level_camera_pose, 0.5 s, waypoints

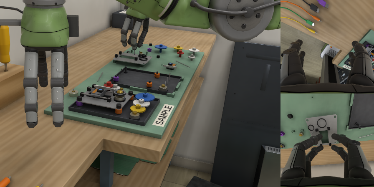R -10 291 1093, -16 99 5, -39 -2 -92, 23, tips 18 -20 147, 18 19 147, -18 19 146, -18 -20 147. L -136 231 498, 0 100 0, -15 0 99, 126, tips 18 74 147, 18 -74 147, -18 -74 147, -18 74 147. Base. Camera 374, 2 40 92, 100 -6 0
R498573523484599505461498408023t500500500i500500500m500500500r500500500 L466558375500600500485500599126t500500500i500500500m500500500r500500500 B500500500

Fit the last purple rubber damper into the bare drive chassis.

R507574553494600503447500415023r500501500
